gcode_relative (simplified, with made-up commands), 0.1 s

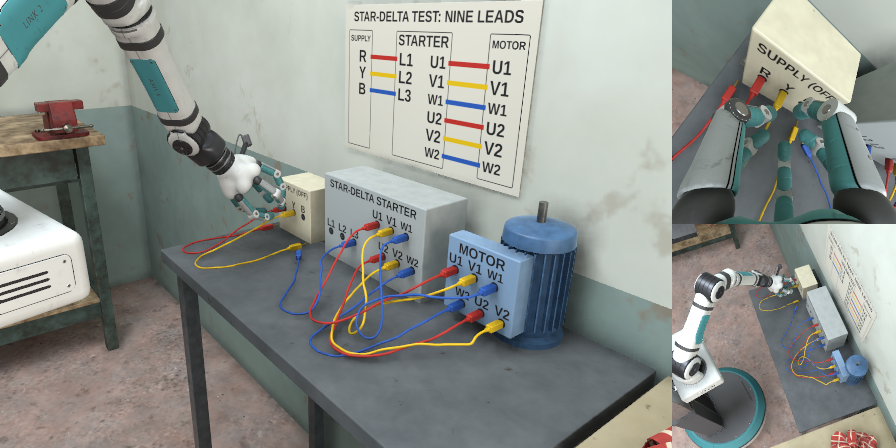R 721 239 97, 68 -17 -71, -44 -87 -21, 39, tips 0 -28 146, 29 -9 147, 16 22 147, -16 22 146, -26 -8 146. Base. Camera -56 -674 493, 69 63 -35, 68 -74 0

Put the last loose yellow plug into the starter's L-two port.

G91 G1 X-2.1 Y-15.7 Z-3.5 A0.0 B0.0 C0.0 S30.3
M100 (index) -1.0 0.1 -0.4
